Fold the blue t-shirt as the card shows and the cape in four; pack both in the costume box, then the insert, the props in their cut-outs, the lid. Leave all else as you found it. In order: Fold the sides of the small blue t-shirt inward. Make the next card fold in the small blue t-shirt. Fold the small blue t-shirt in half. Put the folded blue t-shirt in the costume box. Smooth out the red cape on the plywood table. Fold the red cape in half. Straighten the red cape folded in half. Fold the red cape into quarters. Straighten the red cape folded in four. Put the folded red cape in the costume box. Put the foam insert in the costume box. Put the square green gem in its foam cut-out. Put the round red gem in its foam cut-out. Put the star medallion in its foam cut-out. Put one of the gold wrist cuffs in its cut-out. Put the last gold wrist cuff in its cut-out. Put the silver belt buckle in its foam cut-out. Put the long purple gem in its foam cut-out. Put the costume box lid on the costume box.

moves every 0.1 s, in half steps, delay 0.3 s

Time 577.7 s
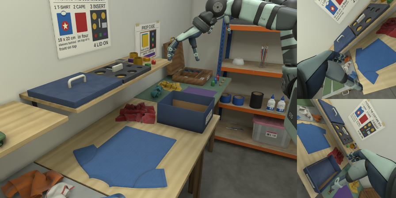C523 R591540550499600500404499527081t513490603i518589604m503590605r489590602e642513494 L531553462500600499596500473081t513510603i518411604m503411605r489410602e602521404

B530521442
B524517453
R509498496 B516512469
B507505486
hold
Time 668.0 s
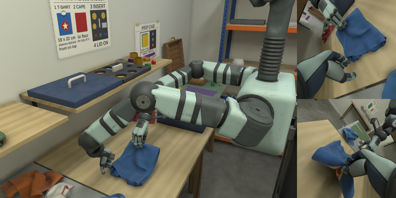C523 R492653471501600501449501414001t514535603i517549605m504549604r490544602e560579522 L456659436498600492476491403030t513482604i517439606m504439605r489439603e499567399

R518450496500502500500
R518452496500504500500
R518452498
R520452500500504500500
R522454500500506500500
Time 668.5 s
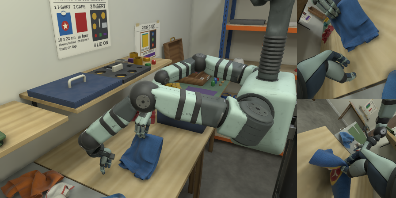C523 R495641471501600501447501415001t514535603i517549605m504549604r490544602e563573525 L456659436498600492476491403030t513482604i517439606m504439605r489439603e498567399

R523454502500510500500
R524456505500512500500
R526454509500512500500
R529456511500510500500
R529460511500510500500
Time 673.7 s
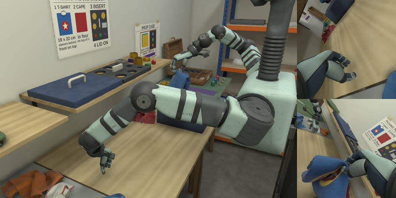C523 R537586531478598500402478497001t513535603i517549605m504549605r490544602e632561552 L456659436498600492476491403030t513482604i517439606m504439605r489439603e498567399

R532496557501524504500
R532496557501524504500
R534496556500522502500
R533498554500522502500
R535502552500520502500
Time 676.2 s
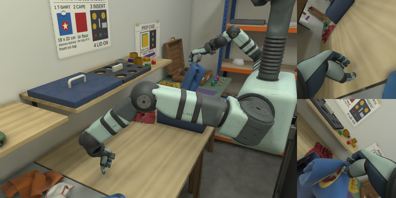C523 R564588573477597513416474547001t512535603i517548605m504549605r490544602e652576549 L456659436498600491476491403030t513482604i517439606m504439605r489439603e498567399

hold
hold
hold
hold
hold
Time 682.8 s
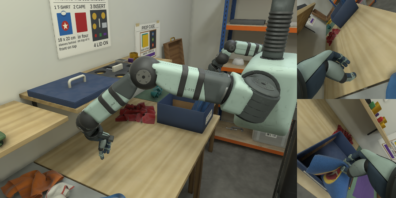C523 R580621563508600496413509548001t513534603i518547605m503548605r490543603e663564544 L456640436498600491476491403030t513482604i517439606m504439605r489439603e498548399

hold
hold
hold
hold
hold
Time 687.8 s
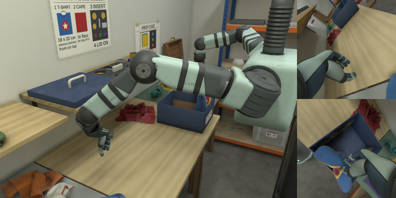C523 R578626565556577469433564537001t513534603i518547605m503548605r490543603e621543554 L456638436498600491476491403030t513482604i517439606m504439605r489439603e498545399

R467518517
R468518515
R468518515
R468520515501498504500
R472522514503500505500
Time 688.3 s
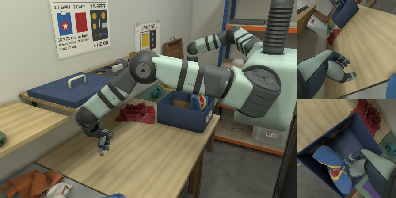C523 R569632570556577469433564537001t513534603i518547605m503548605r490543603e609545553 L456638436498600491476491403030t513482604i517439606m504439605r489439603e498545399

R474524513506500507500
R474526513506500509500
R474526513504500509500
R476524513504500507500
R480524510503500505500
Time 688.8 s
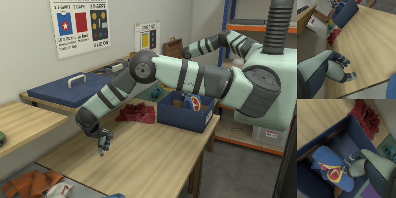C523 R560639574553579471431561539001t513534603i518547605m503548605r490543603e601550552 L456638436498600492476491403030t513482604i517439606m504439605r489439603e498545399

R483520506503500505500
R489516504503500505500
R495510503
R498506500
hold
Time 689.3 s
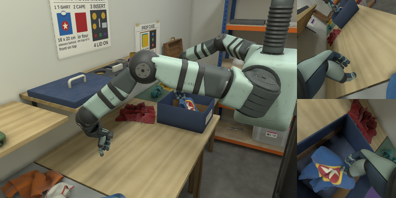C523 R554646578549583473427555540001t513534603i518547605m503548605r490543603e597554551 L456638436498600492476491403030t513482604i517439606m504439605r489439603e498545399

hold
hold
hold
R500498500500500502500
R498500500
R498502500502500502500
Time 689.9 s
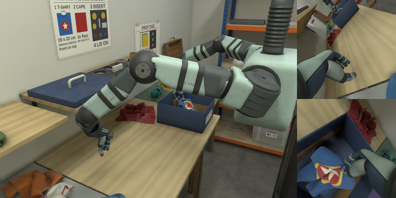C523 R553647578548584474427555540001t513534603i518547605m503548605r490543603e596555551 L456638436498600492476491403030t513482604i517439606m504439605r489439603e498545399

R496504501503500504500
R496506501503500504500
R496506501503500504500
R494506501503500505500
R494506501
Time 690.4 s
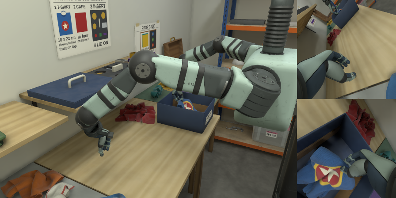C523 R551648579546585475425552541001t513534603i518547605m503548605r490543603e596556551 L456638436498600492476491403030t513482604i517439606m504439605r489439603e498545399

R496504501501502504500
R494504501501500506500
R494506501503500505500
R496506501503500504500
R496506501503500504500
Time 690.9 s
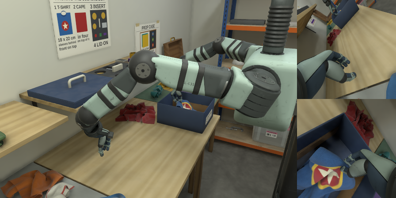C523 R549650580542588477423548542001t513534603i518547605m503548605r490543603e596557551 L456638436498600492476491403030t513482604i517439606m504439605r489439603e498545399

R496506501503500504500
R496506503503500505500
R496506503
R496506501503502504500
R496506501503502505500
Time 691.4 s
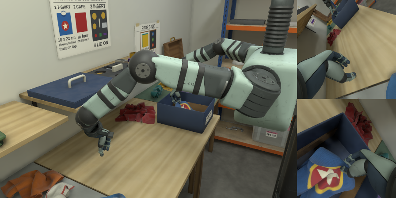C523 R547653581539590479421544543001t513534603i518547605m503548605r490543603e597559551 L456638436498600492476491403030t513482604i517439606m504439605r489439603e498545399

R496506501503500505500
R496506501
R496506501503500504500
R496506501503500505500
R498506500501500506500
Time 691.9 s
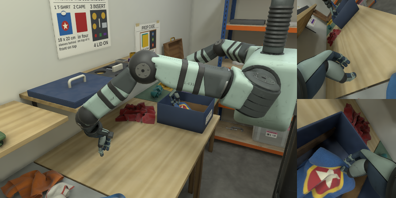C523 R546655582536591480420541545001t513534603i518547605m503548605r490543603e597560551 L456638436498600492476491403030t513482604i517439606m504439605r489439603e498545399

R498506500501500506500
R496508501503500505500
R496508501503500505500
R496506501503500505500
R498506500503500505500
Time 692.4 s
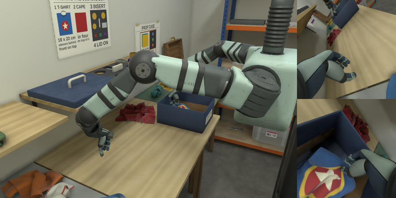C523 R544658583531593482418536546001t513534603i518547605m503548605r490543603e598562552 L456638436498600492476491403030t513482604i517439606m504439605r489439603e498545399

R498508498503500505500
R498508500503500505500
R498508500503500505500
R498508500503500505500
R498508498503500505500
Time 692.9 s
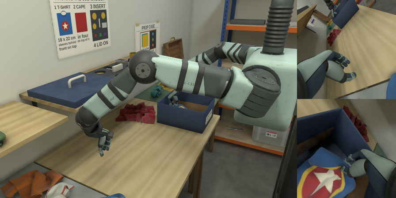C523 R543660584527595485417530546000t513534603i518547605m503548605r490543603e599564552 L456638436498600492476491403030t513482604i517439606m504439605r489439603e498545399

R498508498504500507500
R498508500504500507500
R498508500503500505500
R498508500503500505500
R500508500503500505500
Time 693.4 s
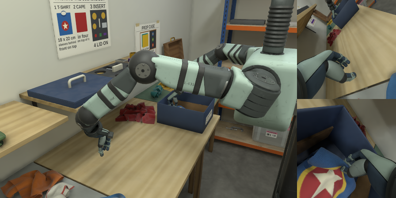C523 R541663585521597488415524547000t513535603i518547605m503548605r490543603e601566552 L456638436498600492476491403030t513482604i517439606m504439605r489439603e498545399

R500508500503500505500
R500508500503502505500
R500506500503500505500
R500504498503500504500
hold
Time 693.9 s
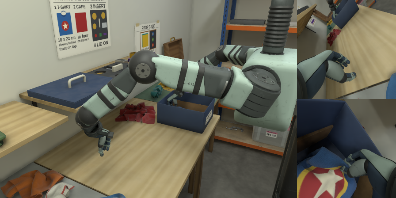C523 R541666585516598491414519548000t513535603i518547605m503548605r490543603e602568553 L456638436498600492476491403030t513482604i517439606m504439605r489439603e498545399

hold
R502498498
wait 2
R502500498503500505500
R502504498506500511500
R502506500509500514500e523516503
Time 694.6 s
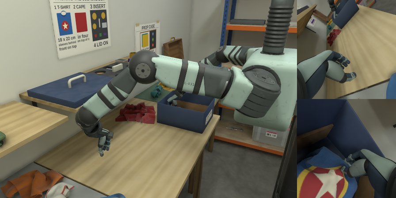C523 R540667585515599492414517548000t513535603i518547605m503548605r490543603e602569553 L456638436498600492476491403030t513482604i517439606m504439605r489439603e498545399

R502506500509500516500
R500506500507500515500
R500506498506500511500
R500502498504500507500
R502500498
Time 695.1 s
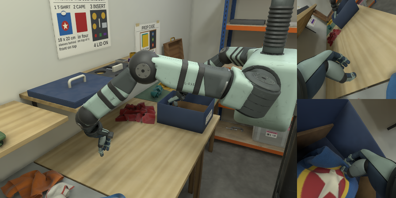C523 R540668586505600497413506549000t513535603i518547605m503548605r490543603e607571554 L456638436498600492476491403030t513482604i517439606m504439605r489439603e498545399

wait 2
Rm500494497
Rt501510496i499493497m500497498r500503500
Rt500498499i499502499m500503499r500509500
Rt500490501i500508500m500507500r500512500
Rt500488501i500508500m500507500
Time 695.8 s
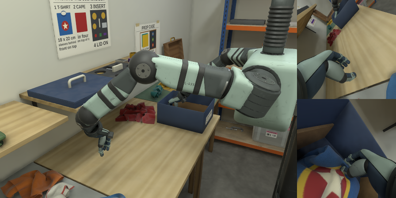C523 R540669586500600500413500549000t513535603i518547605m503548605r490543603e609573554 L456638436498600492476491403030t513482604i517439606m504439605r489439603e498545399

Rt500489502i500507501
Rt500495501i500502500
hold
hold
Rm500499500
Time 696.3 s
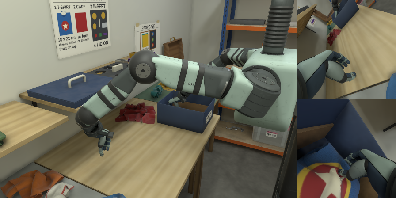C523 R540669586500600500413500549019t513524604i518555605m503556605r489555603e609573554 L456638436498600492476491403030t513482604i517439606m504439605r489439603e498545399

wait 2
R502494498
R502488498
R502478498
R502468498
R502456498502500498500
R504448497t500501500
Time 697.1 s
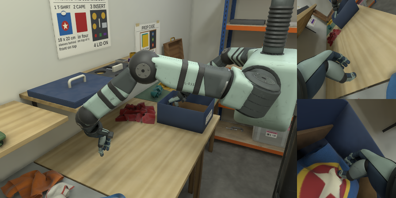C523 R540667586500600500413500549020t513522605i518555605m503555605r489556603e610571554 L456638436498600492476491403030t513482604i517439606m504439605r489439603e498545399

R505440495
R507436494
R510434490
R513434485
R515436483e535482501
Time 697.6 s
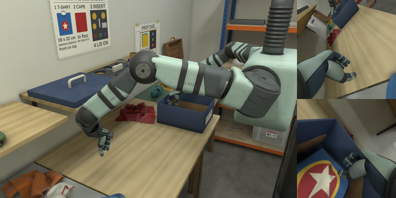C523 R540653585500600501413500549020t513523605i518555605m503555605r489556603e616562556 L456638436498600492476491403030t513482604i517439606m504439605r489439603e498545399

R515442483t500498500i500502500m500502500r500503500e531486500
R516448480497498496500t500494500i500506500m500506500r500506500
R515450474496498493500t500493500i500507500m500507500r500507500
R514454467496500491500
R512458459494502491500
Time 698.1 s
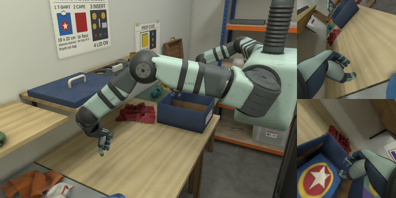C523 R544637581501600500412501548024t513521605i518558605m503557605r489558603e626556556 L456638436498600492476491403030t513482604i517439606m504439605r489439603e498545399

R513460453494500491500
R514460448496500491500
R514466446496500491500
R512472447494500491500
R511478453496500493500
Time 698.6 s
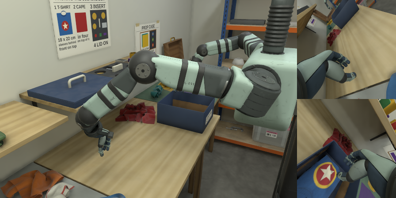C523 R548626570509599495413510548034t513516604i518563605m503563605r489563603e629551555 L456638436498600492476491403030t513482604i517439606m504439605r489439603e498545399

R509484462497500495500
R507490472497500496500
R505494483
hold
hold
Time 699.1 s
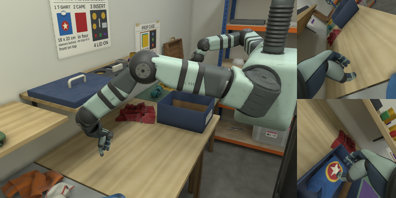C523 R550621559515599492414517548034t513516605i518563605m503563605r489563603e628547554 L456638436498600492476491403030t513482604i517439606m504439605r489439603e498545399

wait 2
R504500501t500498500i500501500m500502500r500502499
R509502506502500500500t500495500i500505500m500505500r500505499
R516506517t500491500i500508500m500508500r500508500
R520510527504500501500t500489500i500511500m500510500r500510500
R525516534507500503500t500488500i500511500m500511500r500511500
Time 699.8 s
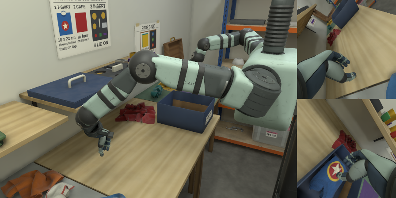C523 R550621558515599492414517548035t513515605i518563605m503564605r489564602e629548554 L456638436498600492476491403030t513482604i517439606m504439605r489439603e498545399

R531522541509498502500t500490500i500510500m500510500r500510500
R533528544509498502500t500493500
R533532544509500502500
R531534541511500502500
R528538537511500502500
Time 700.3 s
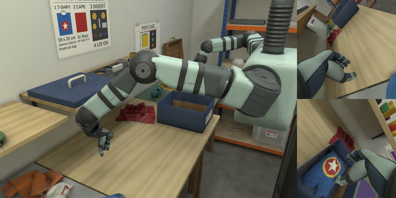C523 R556625566514599497413514548063t512501605i518577605m503577605r489578602e635551554 L456638436498600492476491403030t513482604i517439606m504439605r489439603e498545399

R525540532511500502500
R524542526509500502500
R518542519509498502500
R515544515509500502500
R513548512505500503500
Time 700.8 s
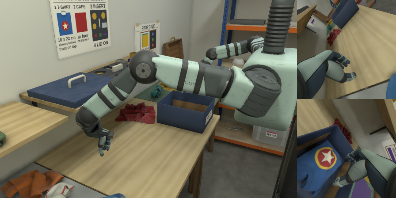C523 R564636579513599506413508549070t512498605i518580605m503580605r489581602e642558553 L456638436498600492476491403030t513482604i517439606m504439605r489439603e498545399

R510552510505500503500e491516504
R510556508
R509558506504500501500
R507556503505498503500
R506554501
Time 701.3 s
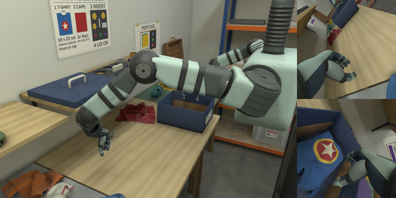C523 R568650583511599512413504549070t512498605i518580605m503580605r489581602e641562554 L456638436498600492476491403030t513482604i517439606m504439605r489439603e498546399

R506546499502500502500
R504536497
R504524497
R502512498500500502500
R502504498
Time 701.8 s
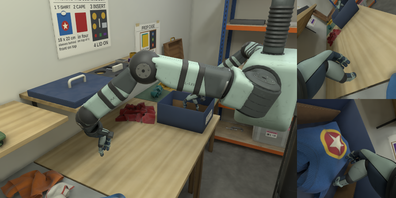C523 R569664585510598514412502548070t512498605i518580605m503580605r489581602e635565555 L456638436498600491476491403030t513482604i517439606m504439605r489439603e498545399

hold
hold
R500498498
hold
hold
R502500498
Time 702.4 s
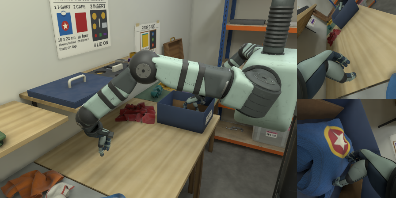C523 R569668585509599515412501548070t512498605i518580605m503580605r489581602e633566555 L456638436498600492476491403030t513482604i517439606m504439605r489439603e498545399

R502504498
R502508498
R502510498
R502510498
R502510498502500502500
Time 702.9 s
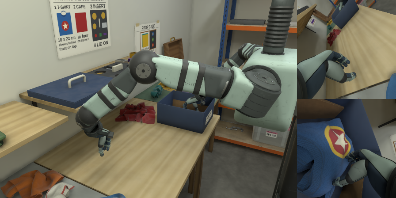C523 R569669585509599515412501548070t512498605i518580605m503580605r489581602e632567555 L456638436498600492476491403030t513482604i517439606m504439605r489439603e498545399

R502510498
R504510499
R502510500
R502510498
R502498498
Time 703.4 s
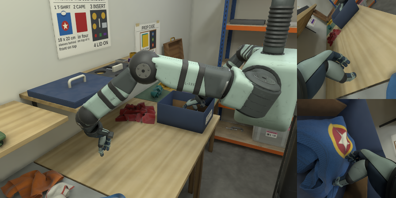C523 R569672585508598516412500548070t512498605i518580605m503580605r489581602e630568555 L456638436498600492476491403030t513482604i517439606m504439605r489439603e498545399

hold
Ri500500501m501501501
hold
hold
hold
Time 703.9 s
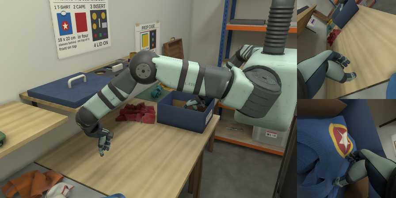C523 R569672585508598516412499548070t512498605i518581605m503580605r489581602e629568555 L456638436498600492476491403030t513482604i517439606m504439605r489439603e498546399

R504500501i500502500m500501500
R505500503t500507501i500498500m500499499r500496500
R505500505t501514501i500494501m500497500
R508498509t501519501i500490501m500495500
R510500510500502498500t501513500r500498500
R508500511t500504500i500495500r500497500
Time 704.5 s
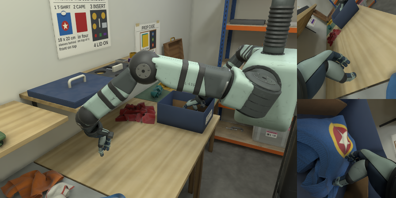C523 R569672585508598516412499548067t512501605i518580606m504581605r489579602e630568555 L456638436498600492476491403030t513482604i517439606m504439605r489439603e498546399

R508500511t499498499i500497499m500498500r500496500
R508500511t499500499i499494499m500494500r500493500
R508500509t500499499i499496499r500492500
Rt500499499
R504500501t500500499i500497500m499497500r500494500
